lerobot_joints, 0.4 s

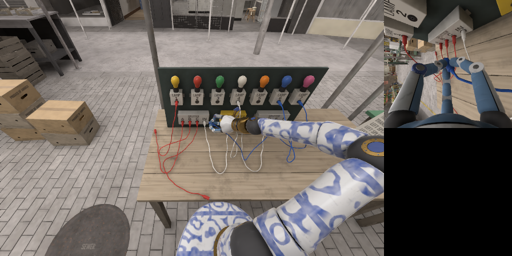R joints 69 51 70 119 19 7 98, 597 35 216, 62 57 -55, -43 -34 -84, 10, tips 0 -11 146, 13 4 146, -14 4 147. Torso joints 568. Base. Head 0 46. Camera 21 151 774, 70 0 -72, 0 -100 0
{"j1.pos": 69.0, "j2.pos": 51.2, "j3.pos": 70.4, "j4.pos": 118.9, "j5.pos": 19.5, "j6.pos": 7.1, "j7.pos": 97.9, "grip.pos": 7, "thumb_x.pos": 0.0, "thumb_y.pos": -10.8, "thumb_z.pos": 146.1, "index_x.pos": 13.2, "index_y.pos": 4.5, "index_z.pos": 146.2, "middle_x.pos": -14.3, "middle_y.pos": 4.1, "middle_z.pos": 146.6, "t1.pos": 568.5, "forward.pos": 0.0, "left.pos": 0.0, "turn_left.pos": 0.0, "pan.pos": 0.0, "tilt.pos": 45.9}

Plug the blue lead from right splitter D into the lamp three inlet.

{"j1.pos": 56.3, "j2.pos": 40.3, "j3.pos": 67.7, "j4.pos": 118.1, "j5.pos": 44.8, "j6.pos": -23.1, "j7.pos": 105.2, "grip.pos": 0, "thumb_x.pos": 0.0, "thumb_y.pos": -9.5, "thumb_z.pos": 145.4, "index_x.pos": 6.1, "index_y.pos": 3.0, "index_z.pos": 143.4, "middle_x.pos": -6.2, "middle_y.pos": 1.8, "middle_z.pos": 143.0, "t1.pos": 568.8, "forward.pos": 0.0, "left.pos": 0.0, "turn_left.pos": 0.0, "pan.pos": -0.2, "tilt.pos": 45.9}
